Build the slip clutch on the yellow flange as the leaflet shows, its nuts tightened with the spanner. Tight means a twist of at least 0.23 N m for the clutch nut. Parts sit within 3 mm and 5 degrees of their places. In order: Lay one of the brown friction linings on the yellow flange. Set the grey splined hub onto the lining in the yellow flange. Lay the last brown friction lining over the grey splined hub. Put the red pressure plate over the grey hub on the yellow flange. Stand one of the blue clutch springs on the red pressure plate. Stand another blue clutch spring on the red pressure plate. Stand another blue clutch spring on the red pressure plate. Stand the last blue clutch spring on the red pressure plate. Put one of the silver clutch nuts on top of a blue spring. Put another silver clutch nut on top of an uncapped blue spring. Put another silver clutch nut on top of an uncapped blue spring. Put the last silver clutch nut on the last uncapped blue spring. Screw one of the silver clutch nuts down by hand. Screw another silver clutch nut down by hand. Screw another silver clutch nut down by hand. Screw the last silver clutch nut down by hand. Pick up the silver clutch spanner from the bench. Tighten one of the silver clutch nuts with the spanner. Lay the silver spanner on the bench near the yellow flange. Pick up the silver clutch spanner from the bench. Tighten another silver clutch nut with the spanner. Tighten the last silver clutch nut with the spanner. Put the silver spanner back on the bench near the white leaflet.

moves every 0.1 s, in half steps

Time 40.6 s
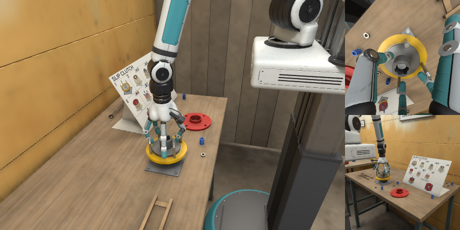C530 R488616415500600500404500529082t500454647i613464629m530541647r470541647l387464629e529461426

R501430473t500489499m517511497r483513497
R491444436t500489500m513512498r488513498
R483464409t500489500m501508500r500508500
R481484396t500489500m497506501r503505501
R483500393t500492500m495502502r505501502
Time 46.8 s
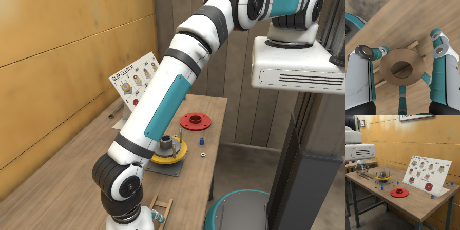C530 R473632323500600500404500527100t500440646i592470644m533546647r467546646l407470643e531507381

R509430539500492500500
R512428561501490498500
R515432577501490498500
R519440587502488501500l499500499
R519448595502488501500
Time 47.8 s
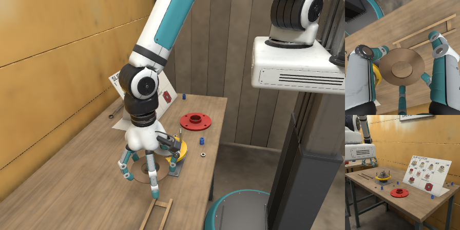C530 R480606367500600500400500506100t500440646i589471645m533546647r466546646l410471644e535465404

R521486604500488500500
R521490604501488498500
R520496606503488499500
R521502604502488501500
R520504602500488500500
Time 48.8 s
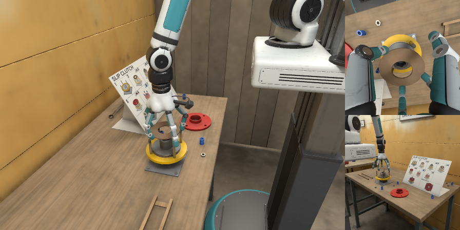C530 R488609414500600500401500487100t500440646i589471645m533546647r466546646l411471645e534456427

hold
R502498501502500501500
hold
hold
R502512501
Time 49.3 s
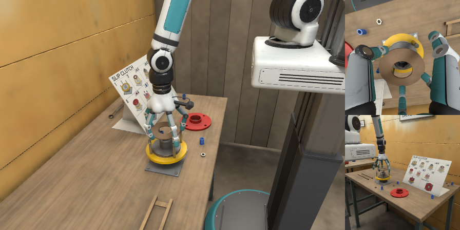C530 R488610415500600500401500487100t500440646i589471645m533546647r466546646l411471645e533456427

R502526501
R502528501
R502524501
R502518501
R504510502
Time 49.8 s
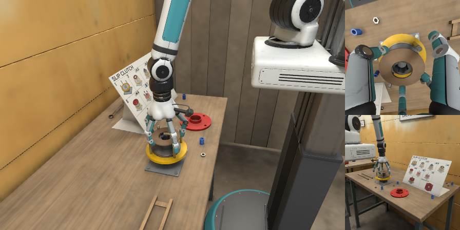C530 R488617415500600500401500487100t500440646i589471645m533546647r466546646l411471645e529461426

R502506501
R502508501
R502508501
R504512502
R504520502r503492499
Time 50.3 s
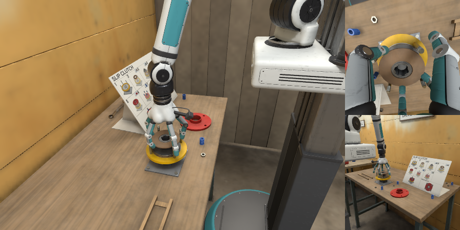C530 R488620415500600500401500487100t500440646i589471645m533545647r466546646l411471645e527463425

R504530502
R502528501
R502522501
R502512501
hold
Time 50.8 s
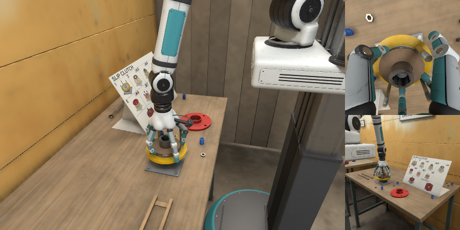C530 R488626415500600500401500487100t500439646i589471645m533545647r466545646l411471645e524469424

hold
R504500502t500507500m498497500r502494500
Rt500502500m499499500r501498500
R504500502t500499500m501500500r500501500
Rm501500500
Rt500499500m501501500r499501500
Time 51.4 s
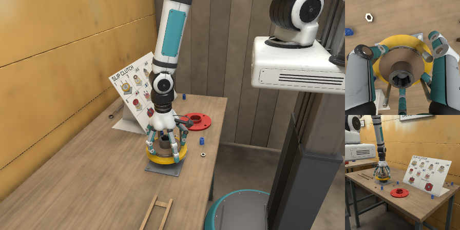C530 R488627415500600500401500487102t500438647i589471645m534546647r465547646l411471645e523469424

Rt500499500
Rt500497500i502499499m502502500r498502500l498499499
hold
R502496501t500499500m501502500r498501500
Rt500501500r499500500
Rt500499500i510497495m502504500r498503500l490497494
Rt500497500i515495491m504506500r497505500l487496492
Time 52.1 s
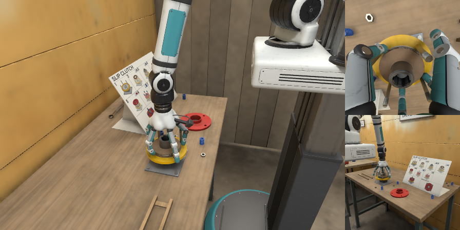C530 R488626415500600500401500487109t500435647i595469642m536550647r463550646l405469642e524469424

R502496501t500495500m505506500r497506501l483495489
R502482501t500494500i512496491m505506500r496506501l487496491
R504464502i509497493r498504500l490497493
R504444502t500498500i507498494
R504428505l497499497
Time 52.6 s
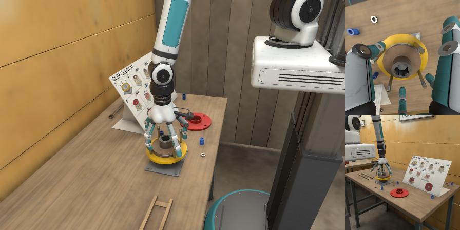C530 R488617415500600500401500487124t500429647i611464631m541556647r459556646l388464630e527463425

R512420520t500501500i502499498
R521424541
R535450569
R547478589
R550500597500502500500
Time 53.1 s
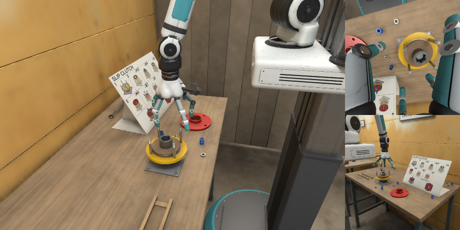C530 R496604431500600500401500487124t500430647i612463629m541557647r459557646l388464629e539450435

R550512597
R551522596
R551526596501502498500
R551530596
R549534595
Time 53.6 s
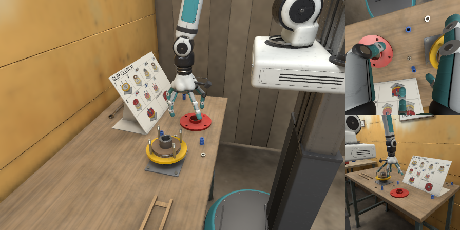C530 R509611458500600499401500489124t500430647i612463629m541557647r459557646l388464629e538451451

R548538592
R547540589502502501500
R543538580
R536536567
R526534548
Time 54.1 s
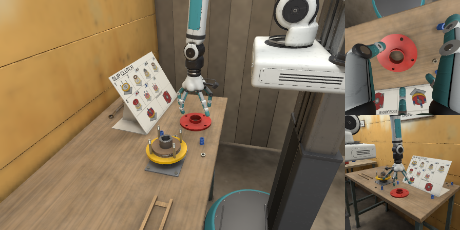C530 R519622479500600500401500490124t500430647i612463629m541557647r459557646l387464629e536458470

R517528532
R509516516
hold
hold
hold
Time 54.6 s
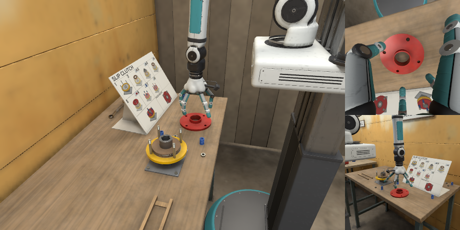C530 R521625482500600500401500490124t500430647i612463629m541557647r459557646l387464629e535462474

R502504501t500503500m498498500r502497500
R502510501500502500500t500507500m496495500r504494500
R502512501500504500500t500510500m494493500r506491500
R502512501500506500500t500510500m494491500r507490500
R502512501500506500500t500507500m493491500r507490500
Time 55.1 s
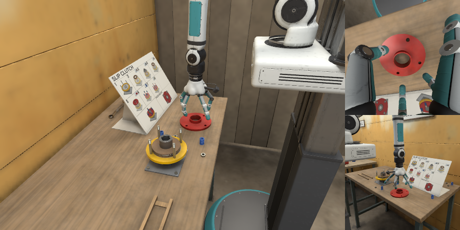C530 R521628482500600500400500493103t500441647i612463629m535549647r465547646l387464629e533464475

R502512501500506500500t500505500m493491500r507490500
R503510499500506500500t500504500m493491500r507490500
R503510499500506500500t500506500m493491500r503496500
R503510499500508500500t500508500m497496500r503496500
R503512499500508500500t500510500m497496500r502497500
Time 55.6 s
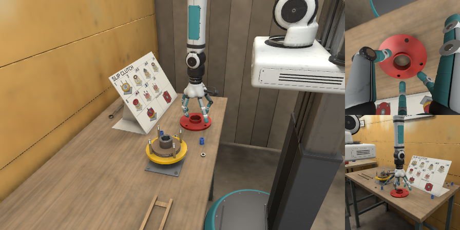C530 R521631482500600500400500499080t500450647i612463629m527538647r472538646l387464629e531467476

R504512502500506500500t500503500m498496499r503496500
R502512501502504501500t500512497i496501503m492488496r508489497l503501503
R502510501502504501500t500502500i501500500m500499500r501499500l499500500
R503512499500504500500t500507499i500500501m498497499r503497499l501500501
R502512501t500497502i502500498m503505502r497505502l499499499
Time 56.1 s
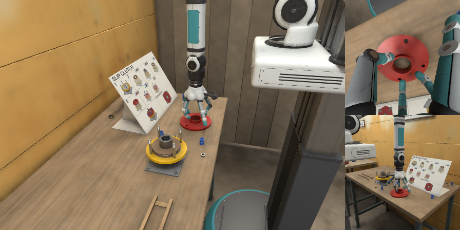C530 R521635482500600500400500504065t500459646i613463629m524532646r477532646l388464630e529470478

R502512501t500498501m502503501
R503512499i501500499l499500499
R503512499t500499500i502499498
R502510501i502499498
R502510501i504499497
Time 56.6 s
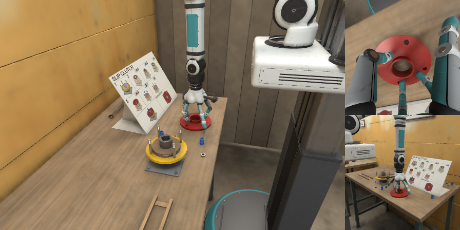C530 R521638482500600500400500504071t500456647i610464632m525535647r475535647l387464629e527474479

R502512501
R502512501i502499498
R503506499
hold
hold
hold
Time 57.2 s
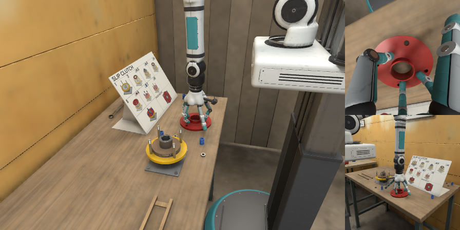C530 R521640482500600500400500504071t500456647i613463629m525535647r475536647l387464629e526476479

R502500501
Rt500502500m499498500r501498500
Rt500505500m497496500r503495500
Rt500505500
Rt500505500m497496500r503495500
Rt500505500m497496500r503495500
Rt500505500m497496500r503496500
